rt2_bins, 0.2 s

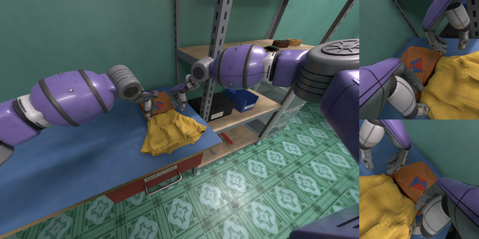R 665 -134 855, -1 0 -100, 83 56 -1, 27, tips 15 26 125, 21 68 126, 4 68 126, -12 69 122. L 637 2 856, -1 0 -100, -95 30 1, 28, tips 15 -25 124, 21 -68 125, 4 -68 125, -13 -69 122. Base. Head -14 41. Camera 200 -21 1193, 73 -19 -66, -25 -97 0

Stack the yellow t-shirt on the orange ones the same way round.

0 123 125 141 129 123 128 176 128 127 128 128 129 128 128 128 128 128 129 128 117 129 142 128 124 128 173 128 129 128 128 127 128 128 127 128 128 127 128 128 128 128 128 128
